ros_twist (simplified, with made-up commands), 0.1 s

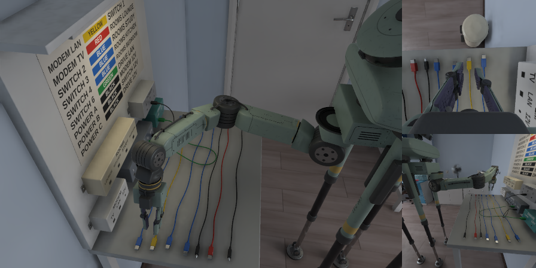R 755 312 100, 0 25 -97, 100 -4 -1, 24. Base. Camera 530 758 894, 12 -74 -67, -99 -16 0

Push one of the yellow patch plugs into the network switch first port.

twist: {linear: {x: 0.000, y: 0.000, z: -0.011}, angular: {x: 0.00, y: 0.00, z: 0.04}}
gripper: {position: 0.024}
cmd_vel: {linear: {x: 0.000, y: 0.000}, angular: {z: 0.00}}
